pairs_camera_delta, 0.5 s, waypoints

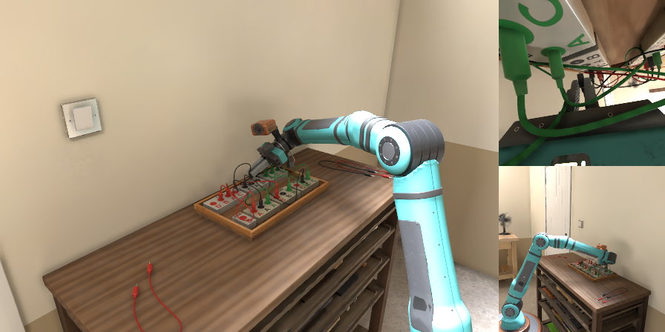R 12 21 1323, -73 65 -21, 53 34 -78, 11. Base. Camera 632, -1 -91 -41

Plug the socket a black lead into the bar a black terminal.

position x=-5 y=+13 z=-30 rotation rx=+0.0 ry=+0.0 rz=-0.1 grip=-10 | base forward=+0 left=+0 turn_left=+0.0
